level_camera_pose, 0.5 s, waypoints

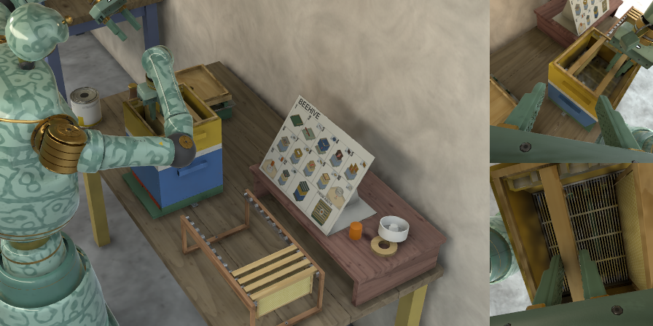R -259 1367 1888, -9 99 15, 86 0 51, 20. L -350 1206 2092, 67 64 -38, -49 0 -87, 62. Base. Camera 1664, 0 64 77, 100 0 0
R435842722491599515586500551020 L413801773567564462451500413062 B500500500

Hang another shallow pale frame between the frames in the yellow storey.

R437836720492599515588500548020
